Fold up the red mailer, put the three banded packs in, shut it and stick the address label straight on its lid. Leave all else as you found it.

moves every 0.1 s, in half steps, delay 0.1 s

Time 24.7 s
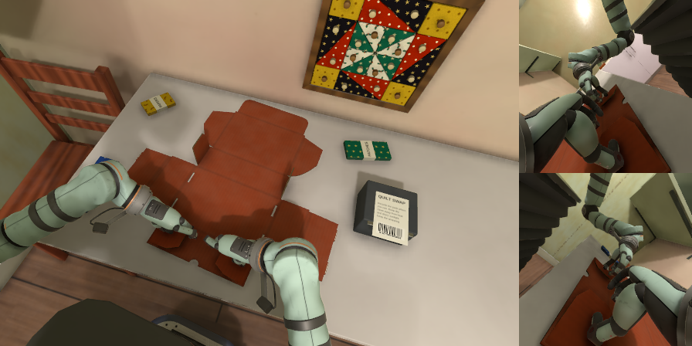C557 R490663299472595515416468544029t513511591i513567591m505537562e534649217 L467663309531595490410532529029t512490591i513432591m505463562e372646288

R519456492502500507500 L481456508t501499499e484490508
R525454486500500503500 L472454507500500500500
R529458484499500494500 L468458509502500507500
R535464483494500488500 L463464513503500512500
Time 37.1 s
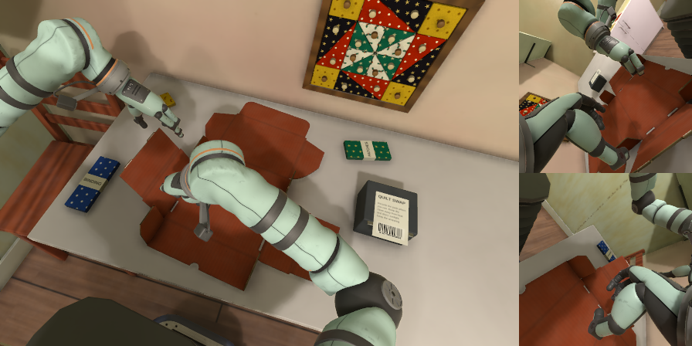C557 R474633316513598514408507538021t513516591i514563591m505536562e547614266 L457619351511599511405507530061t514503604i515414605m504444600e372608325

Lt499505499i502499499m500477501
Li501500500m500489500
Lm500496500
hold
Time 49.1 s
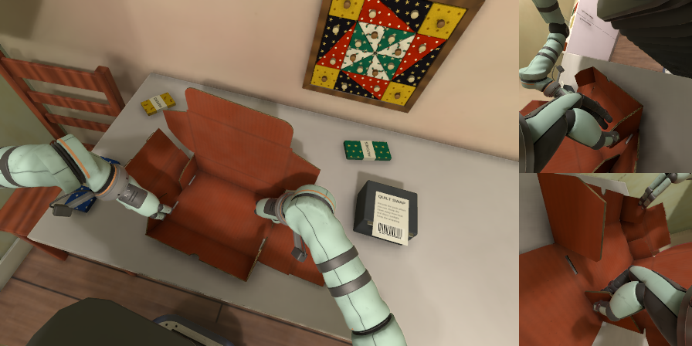C557 R519661322528593526410516539000t513530604i518540605m504540604e557627238 L454645318500593537409485539014t513474605i518446605m503448605e364619315

L496512505i500504500m500505500
L500502500i500504500m500505500
Li500504500m500505500
Li500504500m500504500
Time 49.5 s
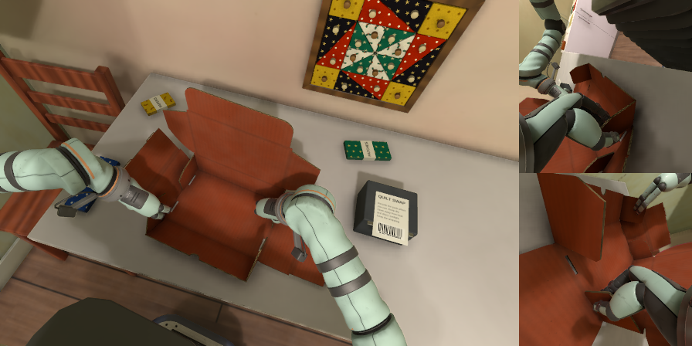C557 R519661322528593526410516539000t513530604i518540605m504540604e557627238 L453649319500593537409485539010t513476604i518451605m503454605e362621313

L506500499i500504500
L513502500i500504500
L512502507499500502500t500499500i500504500e518510503
L510500517t501491498i500504498m500503498
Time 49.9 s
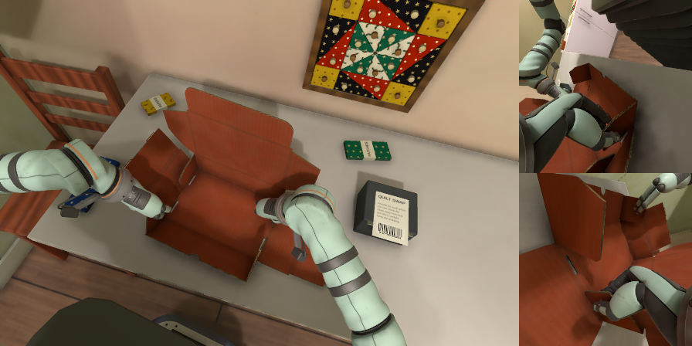C557 R519661322528593526410516539000t513530604i518540605m504540604e558627238 L454649319500593537409485539006t513476605i518455605m503458605e364621314

L511502523496500502500t502481494i499509495m500506497
L511506528493498502500t500498500i500501500m500499500
L513510532492498504500t500494498i500503499m501502499
L513512530492498504500t501484494i499510496m501506497
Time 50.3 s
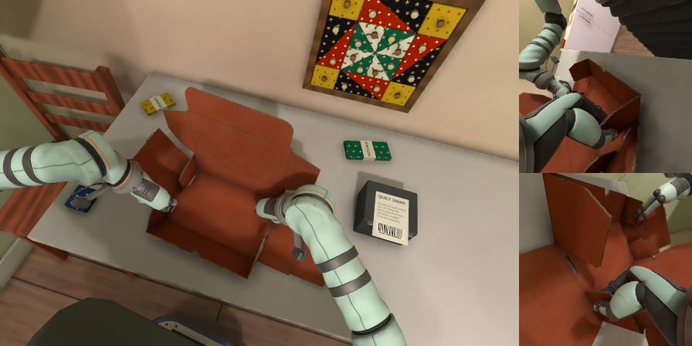C557 R519661322528593526410516539000t513530604i518540605m504540604e558627238 L457651324498594534409484539000t513471604i517459604m503459605e367621315

L513516527492498504500t502474488i498517491m501510494
Rt506529484i497483491m500496498 L511520526492498504500
L509518522493500502500t503474488
L506516515494500501500i499514492m501509495
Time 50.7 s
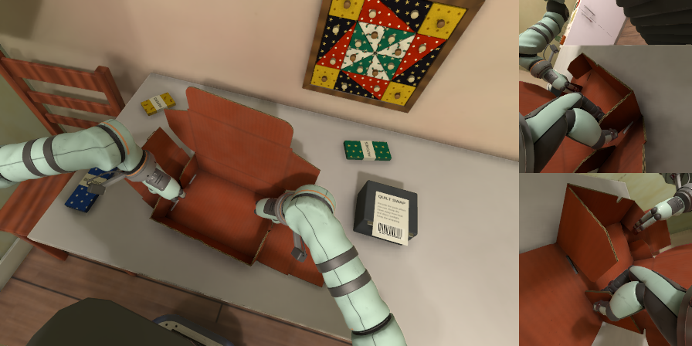C557 R519661322528593526410516539000t513530604i518540605m504540604e557627238 L459654330495596527409484539000t513470604i517461604m503460604e371621318

L503510510
L500504503
hold
hold
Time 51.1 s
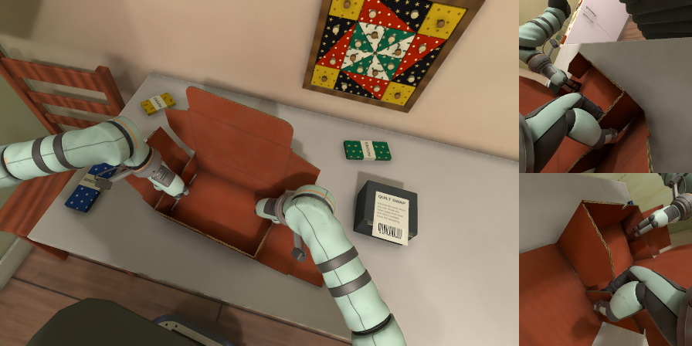C557 R519661322528593526410516540000t513530604i518540605m503540604e557627238 L460656332494597525409485539000t513471604i517461603m504460605e373621318

L499506502t504467482i498517490m501512493
L499512504t504466480i498518489m501512492
L499516504502502501500t504464480i498520489m501513492
L499518504
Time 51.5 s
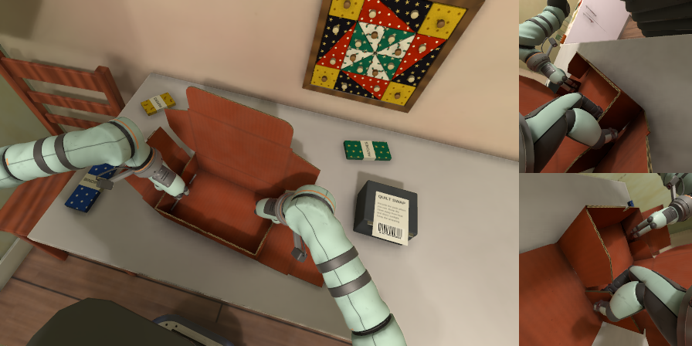C557 R519661322528593526410516540000t513530604i518540605m503540604e557627238 L460658333494597525409485540000t513470604i518461604m503461605e373622318

L499518502
Rt505529485 L499516502
hold
hold
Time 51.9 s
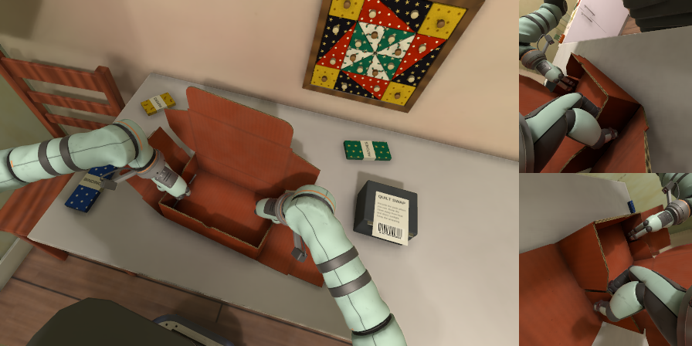C557 R519661321528593526410516540000t513530604i518540605m503540604e558627238 L461660334494597525410484540000t513471604i517461604m504461605e374623317

R500504497508498499500
R498506496518498496500
R496508495526498492500
R496508495530496490500
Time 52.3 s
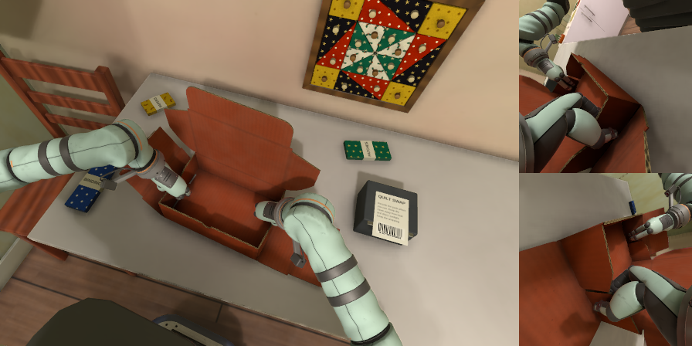C557 R519661321529589535410514540000t513530604i518540605m503541604e557629235 L461660334494597525410484540000t513471604i517461604m504461605e374623317

R496508495532496491500
R496508495532496491500
R498506496530496490500
R498504496528496489500
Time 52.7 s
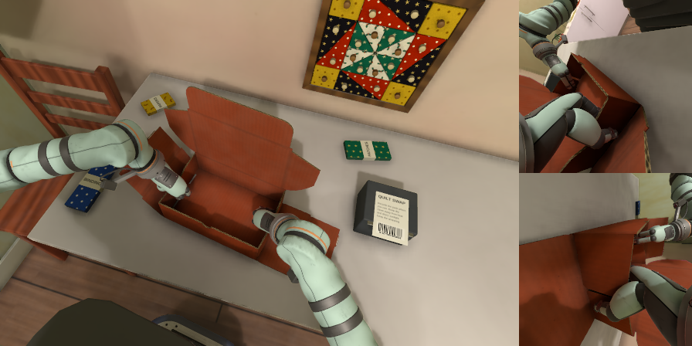C557 R518661321534576555409511541000t512530604i518540605m503541604e555635226 L461660334494597525410484540000t513471604i517462604m504461605e374623317

R497502498523498489500
R498498499519498492500e482520474
R498498499
hold
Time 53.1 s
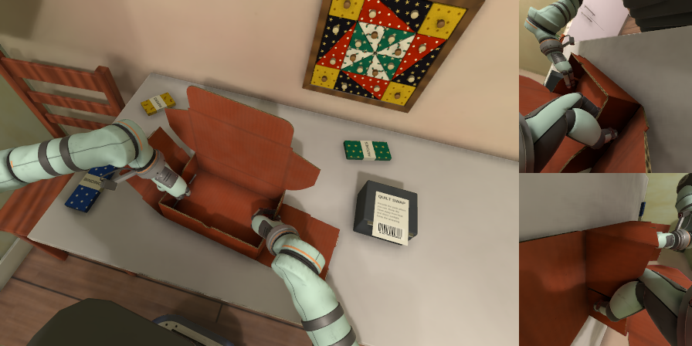C557 R518660321537565567409510541000t513530604i518540605m503540604e552639219 L461660334494597525410484540000t513471604i517462604m504461605e374623317

hold
R498498499508500496500
R498498499511500496500
R500498497508500496500
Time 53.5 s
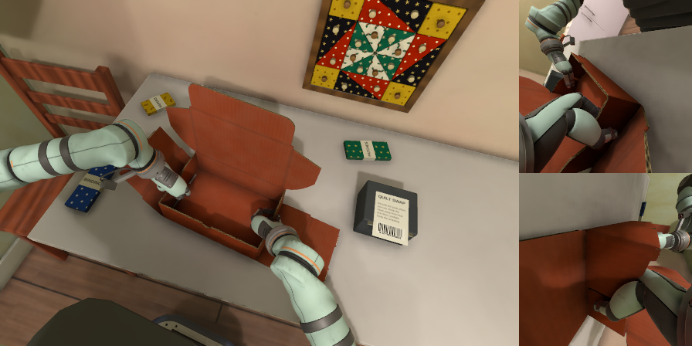C557 R518660321538563568409510541000t514530604i518540605m503540604e551640218 L461660334494597525410484540000t513471604i517462604m504461605e374623317

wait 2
Lt503472487i498515491m501510494
L497504498t501490497i499505498m500504498
L497500498t500501500i500499500m500499500
L496492499501502498500t500501500i500499500m500499500
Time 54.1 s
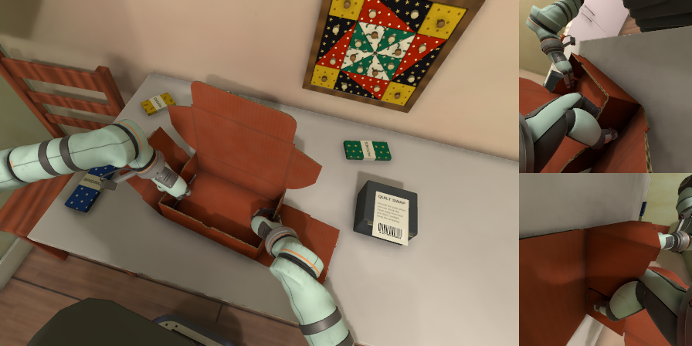C557 R518660321538562569409510541000t514530604i518540605m503540604e551640217 L461660334494597525410484540000t513472604i517461605m503461605e374623317

L497468498500502497500t500501500i500498500m500498500
L495444496499500494500t500502500i500496501m500498500e493480510
L494424495496500492500t500505500i500491500m500493500e489472514
L491412496496500489500t500509500i501483499m500485500e486462519
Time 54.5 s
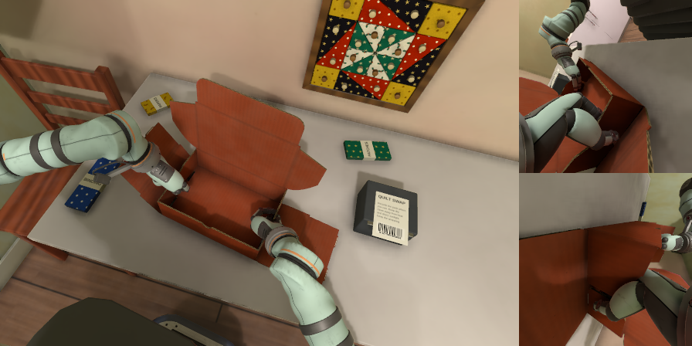C557 R518659321538562569409510541000t514530604i518540605m503540604e551640217 L460652333497597524410487541003t513474604i517459605m503458605e373620319

L485416506495496486500t500506500i501483500e476464512
L476424519493494482500t500502500i501490500e467472501
L464436535491490476500t500498500
L454450545489486472500
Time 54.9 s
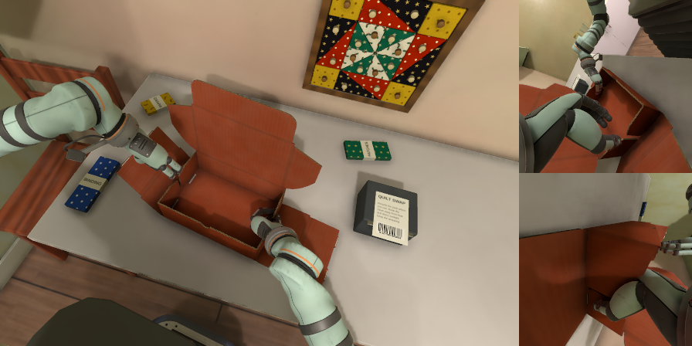C557 R518659321538562569409510541000t514530604i518540605m503540604e550640217 L456634336508598520408500538024t513480604i518443605m503444605e367613321

Rt503528485m501495497 L447462548488484469500
L441472546489484467500
L436490540489484467500e453532445
L432508532492486467500e460544436
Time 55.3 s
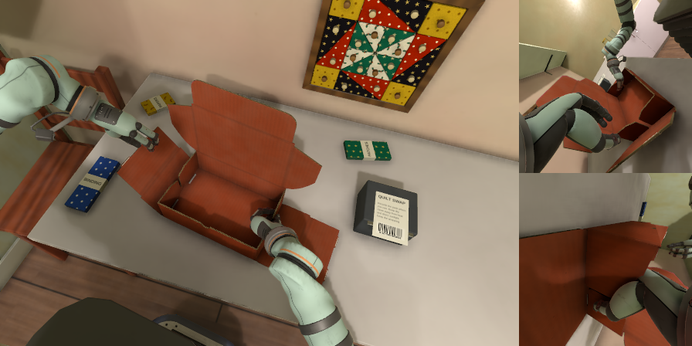C557 R518659321538562569409510541000t513530604i518540605m504540604e550640217 L445627347530595513407526526022t513478604i518443605m503444605e355613314

L437528525494488468500e473552433
L448544519494488471500e490558436
L471558509493490475500
L492562501497494480500
